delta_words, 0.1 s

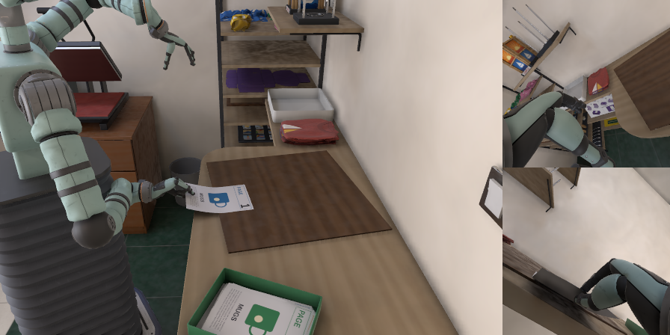R -190 685 1038, 79 59 16, 61 -78 -12, 0, tips 13 32 105, 14 46 106, 6 37 62. L -241 357 1331, 0 100 0, -84 0 -54, 81, tips 13 10 103, 18 -89 104, 3 -90 105. Base. Camera 722, 0 49 87, 100 0 0

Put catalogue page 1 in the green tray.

R left 1 up 3 tipaway 0t500506499i501494498m500500500 L right 0 B500500500
